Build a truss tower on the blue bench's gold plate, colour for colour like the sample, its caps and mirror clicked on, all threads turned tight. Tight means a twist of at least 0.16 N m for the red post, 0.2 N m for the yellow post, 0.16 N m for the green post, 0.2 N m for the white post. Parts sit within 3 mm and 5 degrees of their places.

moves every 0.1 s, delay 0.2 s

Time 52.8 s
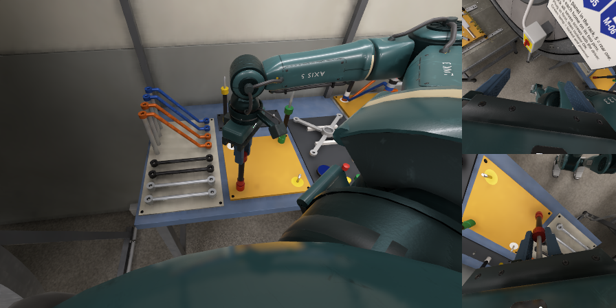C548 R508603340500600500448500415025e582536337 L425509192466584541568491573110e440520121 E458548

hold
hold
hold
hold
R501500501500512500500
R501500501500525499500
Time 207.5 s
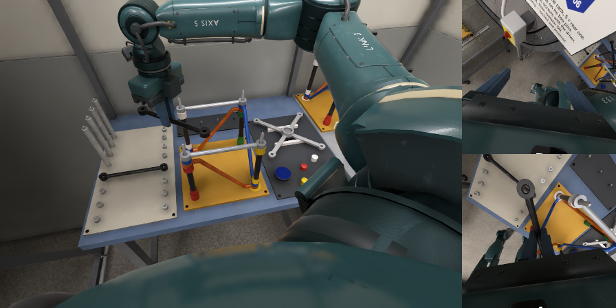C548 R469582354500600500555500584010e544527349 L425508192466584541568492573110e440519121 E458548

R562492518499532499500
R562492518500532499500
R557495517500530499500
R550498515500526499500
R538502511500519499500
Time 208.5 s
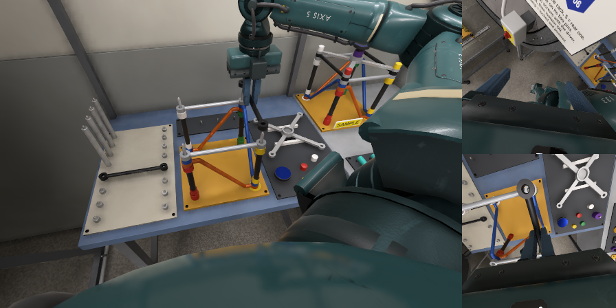C548 R513579366500600500598500520010e582531337 L425507192466584541568492573110e440519121 E458548

hold
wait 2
R500507500
R500513499
R501518499
R500519500
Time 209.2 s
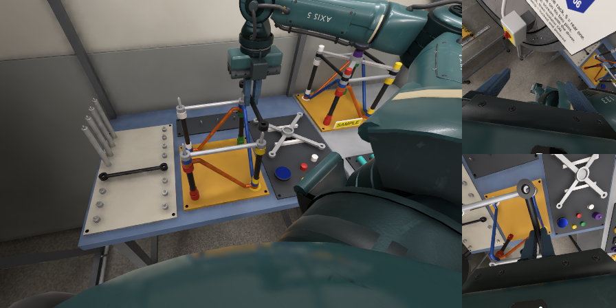C548 R513581366500600500598500520010e582532336 L425507192466584541568492573110e440519121 E458548

R500517500
R500513500
R500508500
hold
hold
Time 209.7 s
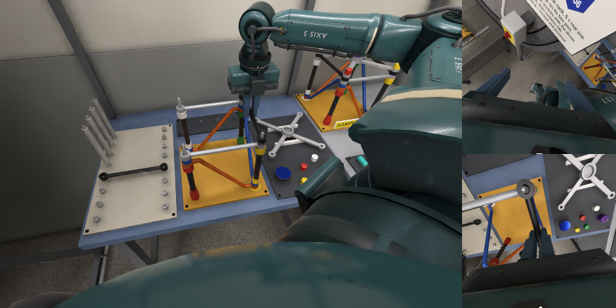C548 R513590366500600500598500520010e582533336 L425507192466584541568492573110e440519121 E458548

hold
R500500500500500500526
hold
hold
hold
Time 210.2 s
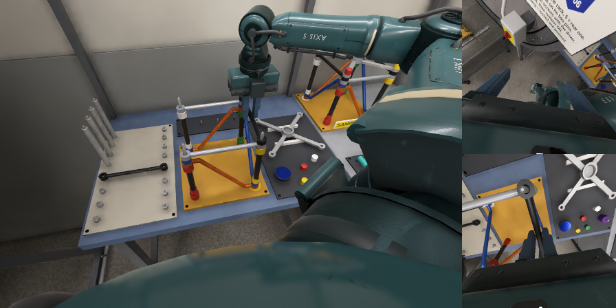C548 R513590366500600500598500520024e582533336 L425507192466584541568492573110e440519121 E458548

hold
hold
R500494500
R500485500
R493476494500504500500e496492502
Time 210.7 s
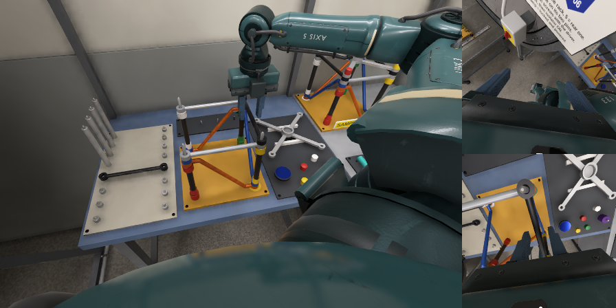C548 R513589366500600500598500520036e582533336 L425507192466584541568492573110e440519121 E458548

R481471485500511500500e488489507
R466476477499519500500e477489513
R452489470499527500500e464489518
R443503469500532500500e454489520
R441513473500534499500e448492519
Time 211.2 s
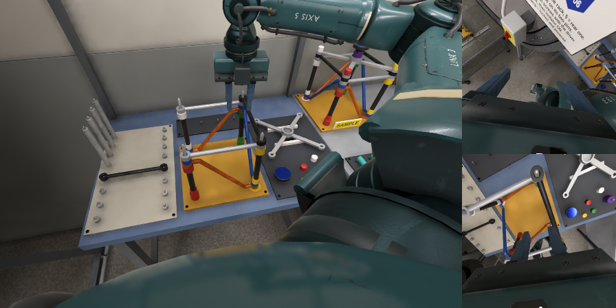C548 R499578357499600500600501493036e573529341 L425508192466584541568492573110e440519121 E458548

R439519478499534500500e442495516
R439522485499534500500
R438524491499534500500
R437527496500533500500
R439529502500532501500
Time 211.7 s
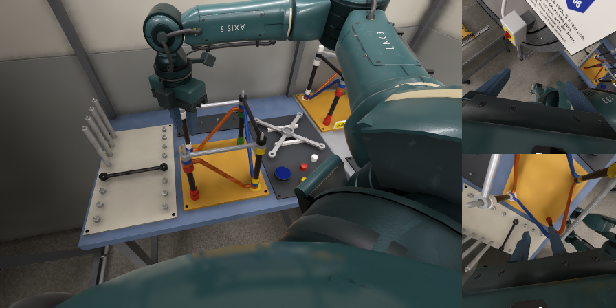C548 R466588347501600499577499436036e541527349 L425508192466584541568492573110e440519121 E458548

R440532507500531501500
R444537512500529500500
R449544514500526500500
R460547513501520501500
R474547511501514501500
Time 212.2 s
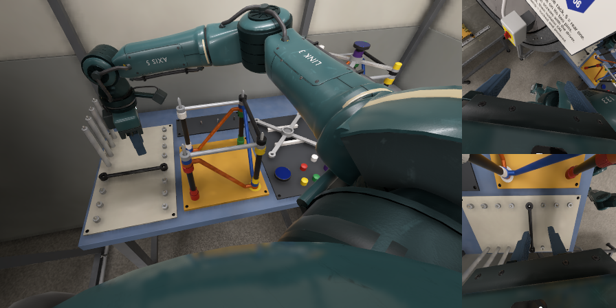C548 R436607350501600499533498406036e509537343 L425508192466584541568492573110e440519121 E458548

R486540508501508501500
R495527505
R500515503
R501507502500500500500
hold
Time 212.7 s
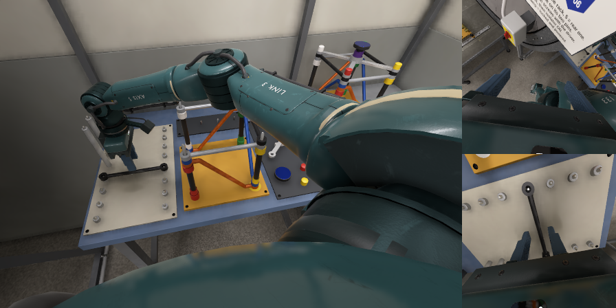C548 R428624353500600500520500402036e499548337 L425508192466584541568492573110e440519121 E458548

hold
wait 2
R500506500
R500512500
R501520500
R501523501
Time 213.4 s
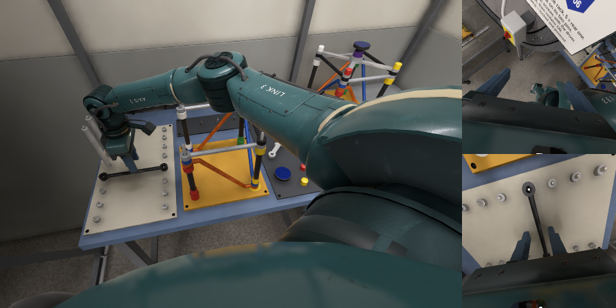C548 R428626353500600499520499402036e498549336 L425508192466584541568492573110e440519121 E458548

R500519501
R500511500501500500500
R500505500
R500502500
hold
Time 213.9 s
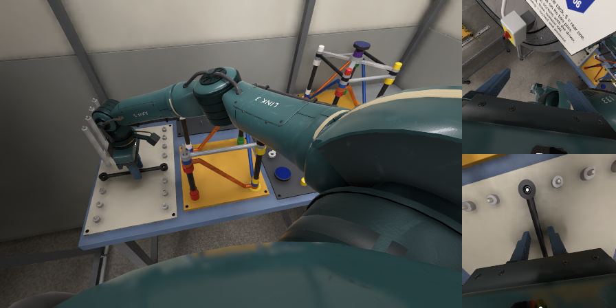C548 R428635353500600500520500402036e496554334 L425508192466584541568492573110e440519121 E458548

hold
hold
R500500500500500500464
hold
hold
hold
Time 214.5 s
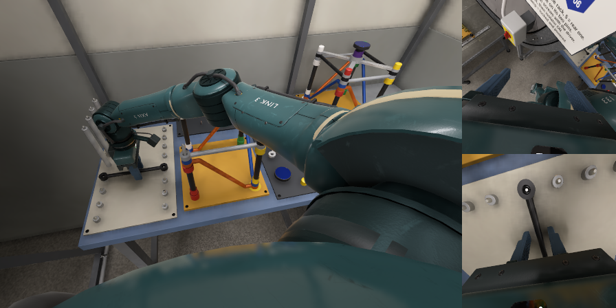C548 R428635354500600500520500402026e496554334 L425508192466584541568492573110e440519121 E458548

hold
hold
R500496500
R500489500
R504478497500496500500
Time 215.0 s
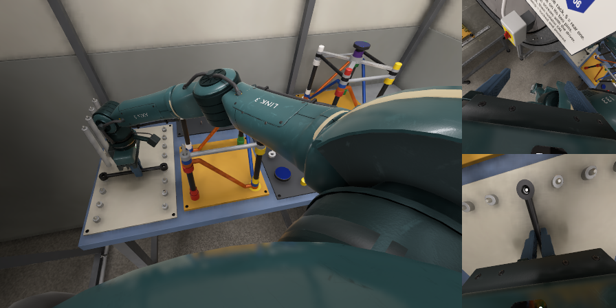C548 R428635354500600500520500402010e496554334 L425508192466584541568492573110e440519121 E458548

R511468490500489500500
R520459485500480501500
R528454481500472500500
R533451482499466500500
R536449485499463500500
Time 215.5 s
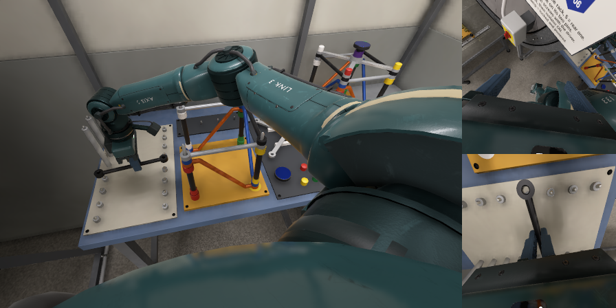C548 R434619349499600501541501409010e509542343 L425508192466584541568492573110e440519121 E458548

R537449492500461500500e540471511
R539449500500458499500e539470507
R539451510500457499500e541477505
R538454519500457499500e540482502
R534462525500460500500e534487500
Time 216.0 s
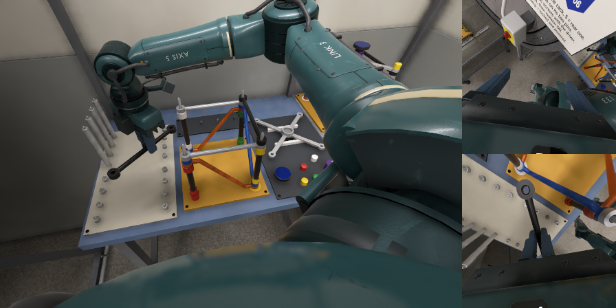C548 R454592344499600500591501458010e531527349 L425508192466584541568492573110e440519121 E458548

R529473527499465500500e529494499
R520487524500475500500e517501500
R511501515500486499500e510503500
R504507506500494499500
R501505502
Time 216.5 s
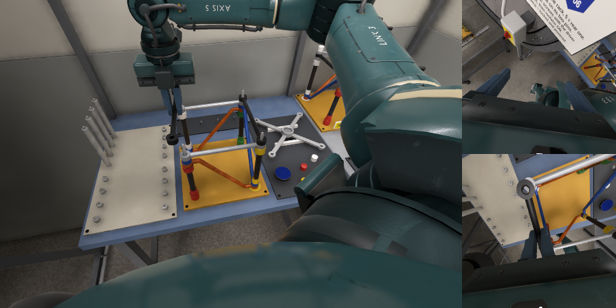C548 R469578356499600500599501517010e544525348 L425508192466584541568492573110e440519121 E458548

hold
hold
hold
hold
R499506500
R498513500501500499500
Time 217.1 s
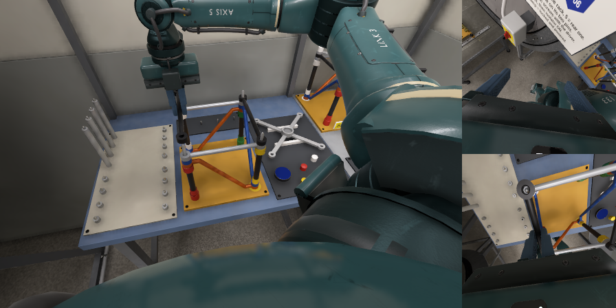C548 R469580357500600500598500520010e544525349 L425508192466584541568492573110e440519121 E458548

R499519500
R499520500
R500518500
R500514500
R500508500
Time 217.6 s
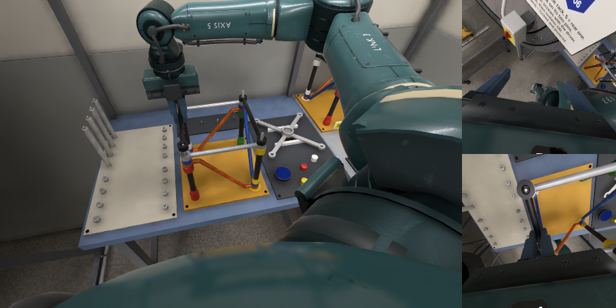C548 R469588357501600500598499520010e543528349 L425508192466584541568492573110e440519121 E458548

hold
R500500500
hold
R500500500500500499540
R500500500500500499540
R500500500500500500540
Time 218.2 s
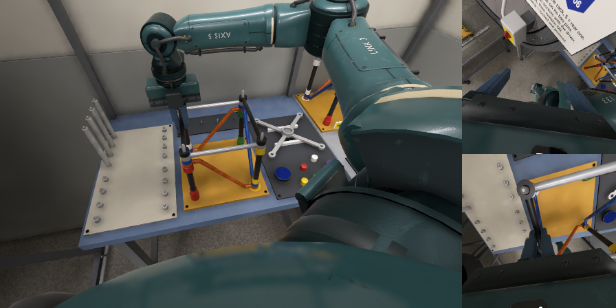C548 R469591357502600501598498520011e543529349 L425508192466584541568492573110e440519121 E458548

R501500500500500500540
R500500500500500500537
R500500500
hold
hold
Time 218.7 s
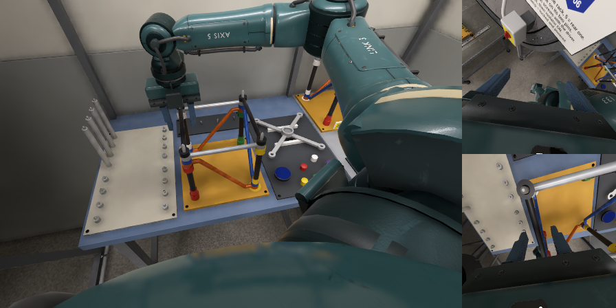C548 R469591357502600501598498520056e543529349 L425508192466584541568492573110e440519121 E458548

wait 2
R500499500
R500491500
R503483502
R516477508
R532476515
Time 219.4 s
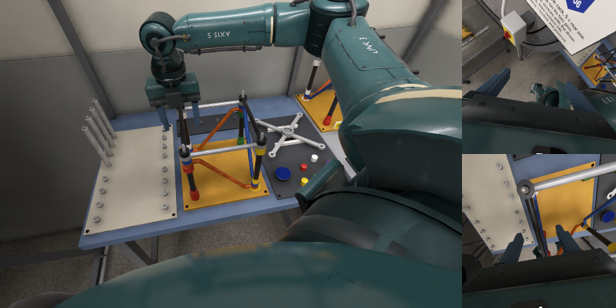C548 R469588357502600501598498520066e543528349 L425508192466584541568492573110e440519121 E458548

R546481522500500501500
R554487526
R558491528
R558495528
R558498528e539505484
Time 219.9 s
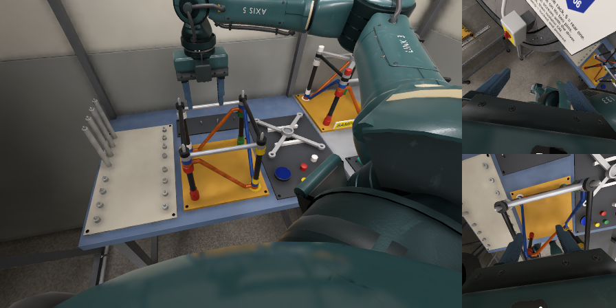C548 R491578368500600501598500520066e565528345 L425508192466584541568492573110e440519121 E458548

R559499528e535504483
R558503528
R557509528500500500500
R555518527
R553526526
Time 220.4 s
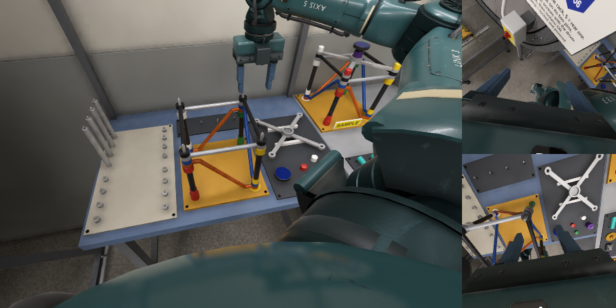C548 R522578383500600500598500520066e583531336 L425508192466584541568492573110e440519121 E458548

R546537522
R538546519
R529554515
R520558510500500500500
R511556506
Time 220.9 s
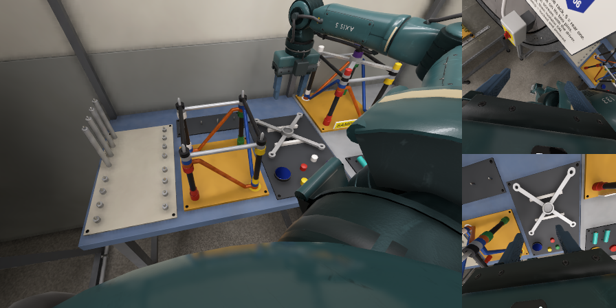C548 R548597395501600500598499520066e588536332 L425508192466584541568492573110e440519121 E458548

R505547503
R501533501
R499519500
R500509499
hold
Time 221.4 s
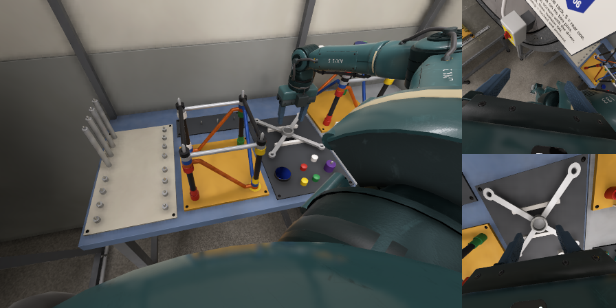C548 R552621397501600500598499521066e584539335 L425508192466584541568492573110e440519121 E458548

R499501500
hold
hold
R500500500500501500500
hold
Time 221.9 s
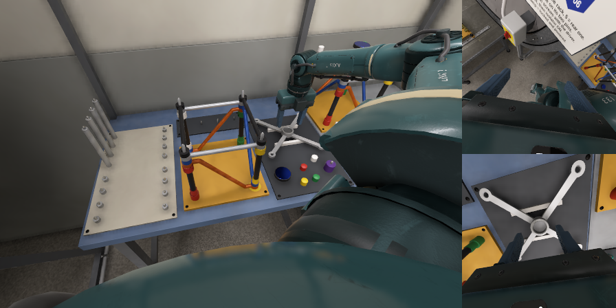C548 R552623397501600500598499521066e584539335 L425508192466584541568492573110e440519121 E458548

hold
R501510500e497497503
R502519500e492501506
R501520500500500501500
R501517499
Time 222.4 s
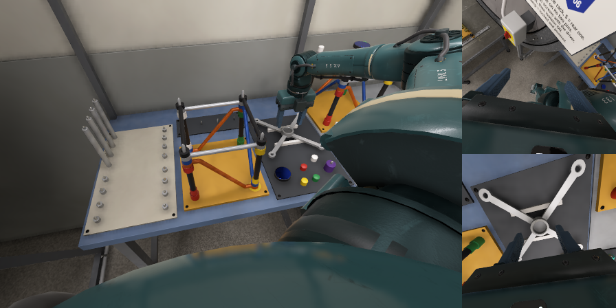C548 R553626397501600500598499520066e583539336 L425508192466584541568492573110e440519121 E458548

R501510500
R500504500
hold
hold
R500500500
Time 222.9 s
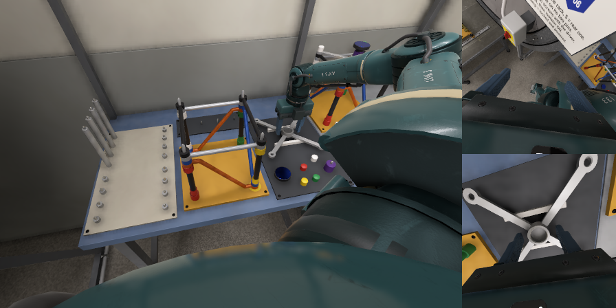C548 R553632397500600500598500520066e581540337 L425508192466584541568492573110e440519121 E458548

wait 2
R500500500500500500460
R500500500500500500460
R500500500500500500460
R500500500500500500460
R500500500500500500460
R500500500500500500490
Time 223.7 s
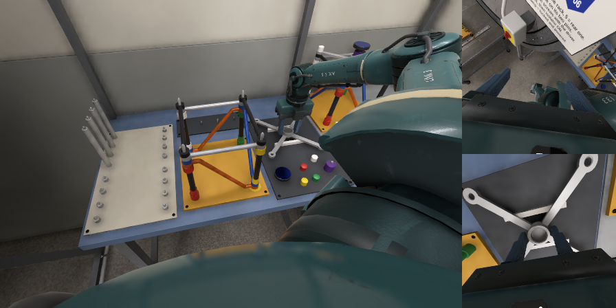C548 R553632397500600500598500520042e581540337 L425508192466584541568492573110e440519121 E458548

R500495500500500500490
R500486500500500500490
R499471500
R498453499
R496441497
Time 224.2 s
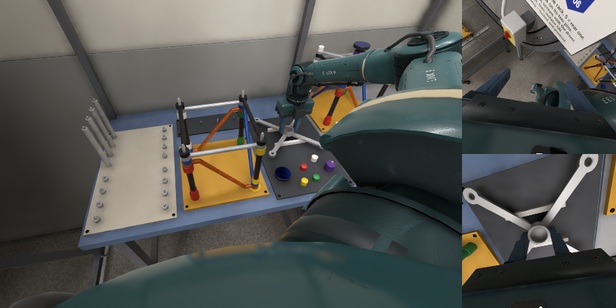C548 R553628396500600500598500520042e584539335 L425508192466584541568492573110e440519121 E458548

R493437495
R487438492
R481439488
R474444483
R466450479
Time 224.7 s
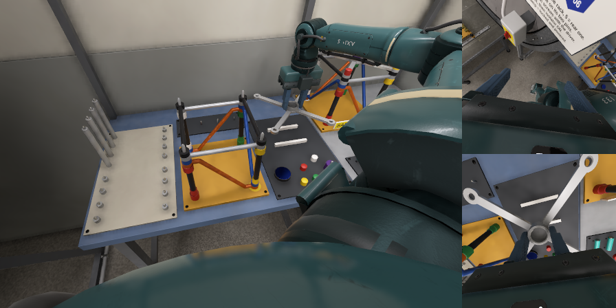C548 R548597394500600500598500519042e590535331 L425508192466584541568492573110e440519121 E458548

R459460474500499499500
R452471470
R448480467e482489512
R446488466e479488514
R446494466e475490515
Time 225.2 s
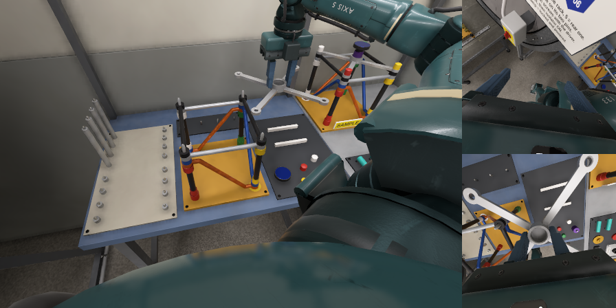C548 R527575381500600500598500520042e584531335 L425508192466584541568492573110e440519121 E458548

R445498465e471491516
R449500468e470492515
R455504472e471493513
R468507480
R482509488
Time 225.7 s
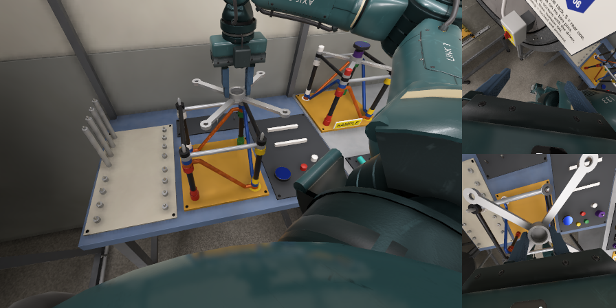C548 R499573363500600500598500520042e570527343 L425508192466584541568492573110e440519121 E458548

R492508495
R497504498
hold
hold
hold
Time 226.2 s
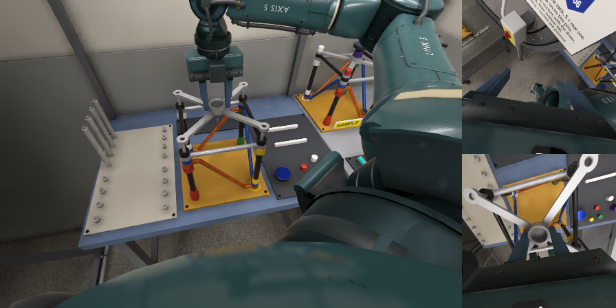C548 R492577358500600500598500520042e566527344 L425508192466584541568492573110e440519121 E458548

hold
R500504500
R499509500499500501500
R499512499
R500513500
R500511500
R500509500
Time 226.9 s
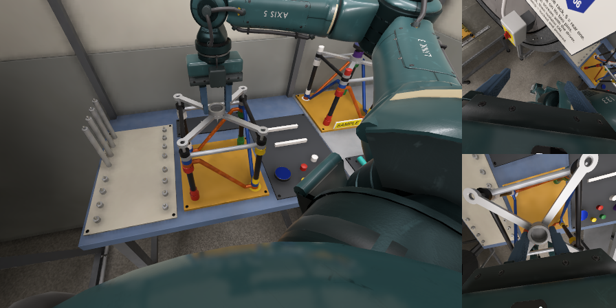C548 R491581358499600499598501520042e566528344 L425508192466584541568492573110e440519121 E458548

R500504500
R500501500
hold
hold
R500500500500500500515
hold
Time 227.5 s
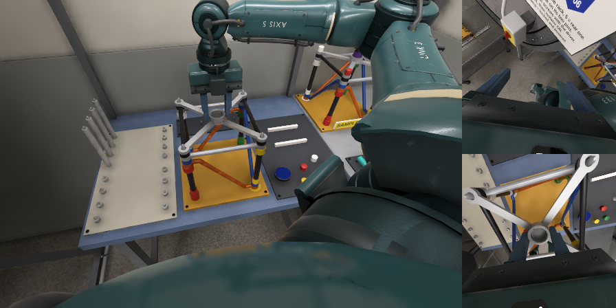C548 R491584358499600499598501520042e566529344 L425508192466584541568492573110e440519121 E458548

hold
hold
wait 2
R500496500
R500489500
R508484500
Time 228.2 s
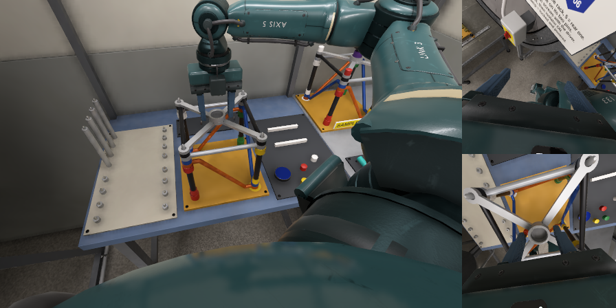C548 R491584358499600499598501520057e566529344 L425508192466584541568492573110e440519121 E458548

R522483500501500500500
R538488500
R551496499
R559503499
R561508500500500499500
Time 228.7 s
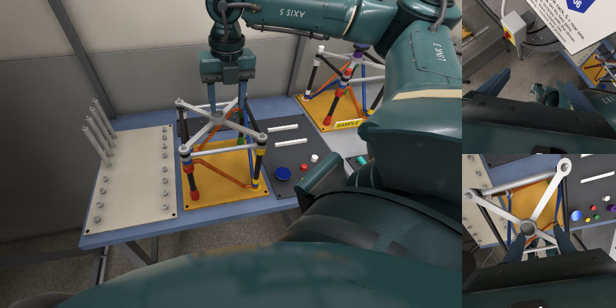C548 R503577358499600500598501520057e579530338 L425508192466584541568492573110e440519121 E458548

R561513500
R559519499
R555526499
R550532500e527513462
R544540500e521512466
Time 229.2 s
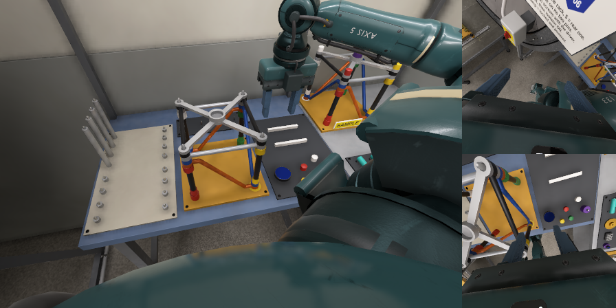C548 R535584358499600500598501520057e602538318 L425508192466584541568492573110e440519121 E458548

R536547500e515508473
R528552500e509501483
R520555500e504501492
R513553500
R506546501501501500500
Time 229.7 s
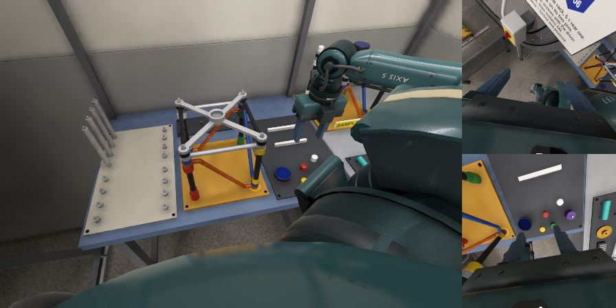C548 R556609358500600499598500520057e609541306 L425508192466584541568492573110e440519121 E458548

R503535500
R501522500
R500512500
R499505501
hold
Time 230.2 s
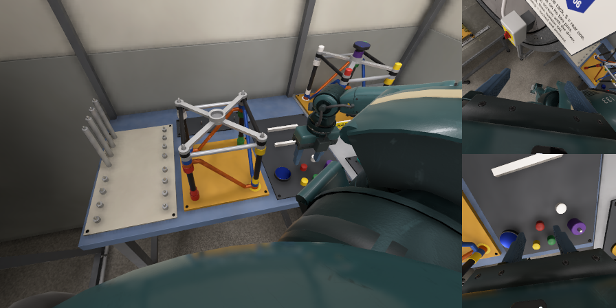C548 R559628357500600500598500520057e607540310 L425508192466584541568492573110e440519121 E458548

R500500500
hold
hold
R501508500500500500484
R501517501
R501519501e493496512
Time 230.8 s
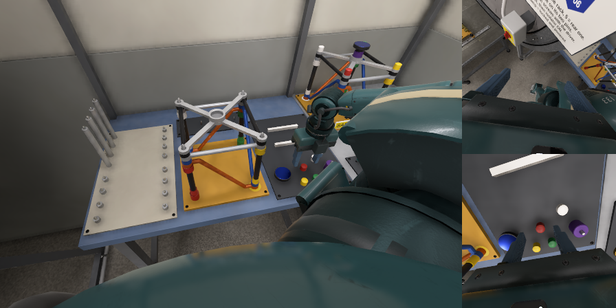C548 R559630358500600500598500520051e606540311 L425508192466584541568492573110e440519121 E458548

R501515501e493494512
R501508500499500501500
hold
R499500500500500500500
hold
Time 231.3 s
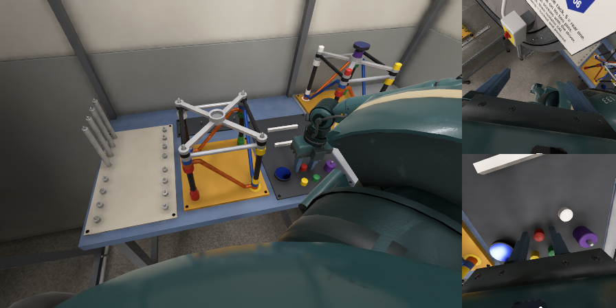C548 R559637358499600499598501520041e604538315 L425508192466584541568492573110e440519121 E458548

R500500500
hold
hold
R500500500500500500460
hold
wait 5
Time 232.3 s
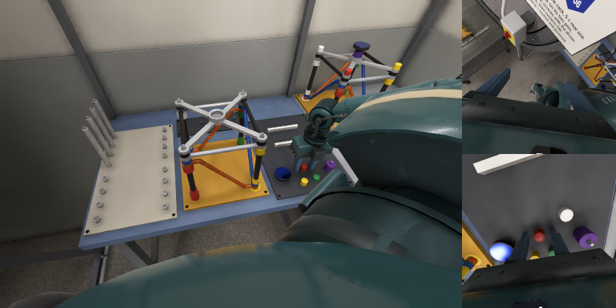C548 R559637358500600500598500520035e603538315 L425508192466584541568492573110e440519121 E458548

hold
hold
hold
R500495500
R500486500
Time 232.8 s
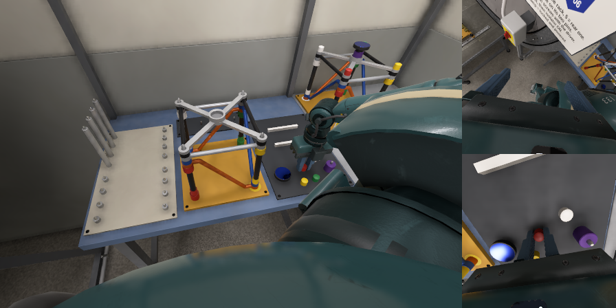C548 R559637358500600500598500520019e603538315 L425508192466584541568492573110e440519121 E458548

R499471500
R498455499
R495443497
R490439496
R483440494e502502496
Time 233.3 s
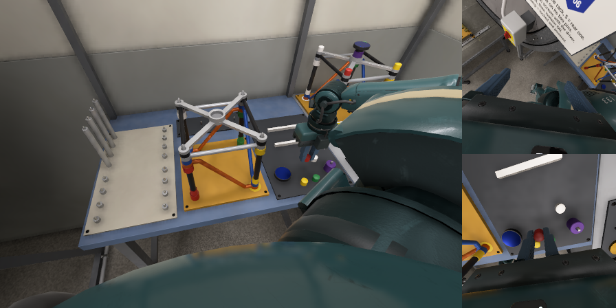C548 R558618358499600500598501519019e608538307 L425508192466584541568492573110e440519121 E458548

R475442492e497505505
R467446490500500499500
R459451488
R452460485
R447468483
